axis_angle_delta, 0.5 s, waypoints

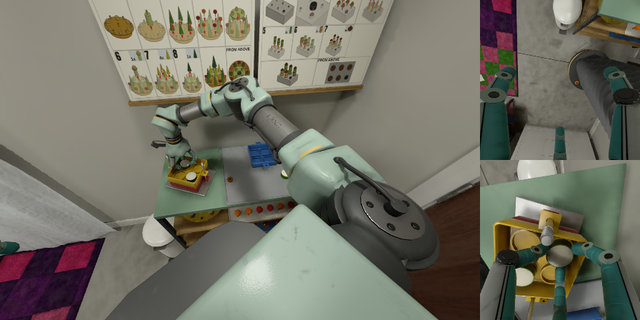R 613 -156 85, 8 -4 -100, 36 -93 6, 42, tips 0 -29 146, 25 15 146, -25 14 146. L 369 289 336, 0 0 -100, 19 -98 0, 142, tips 0 82 147, 71 -41 147, -71 -41 147. Base. Head -39 48. Camera 88 -48 633, 52 -42 -74, -63 -78 0

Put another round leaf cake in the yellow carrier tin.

right position: 0.0 0.0 0.0; rotation: 0.67 0.74 -0.03 0.3; gripper: 5.0; thumb: 0.0 -0.4 0.0; index: 0.4 0.2 0.0; middle: -0.4 0.2 0.0
left position: 0.0 0.0 0.0; rotation: 0.08 0.25 -0.96 0.4
base: 0.0 0.0 0.0
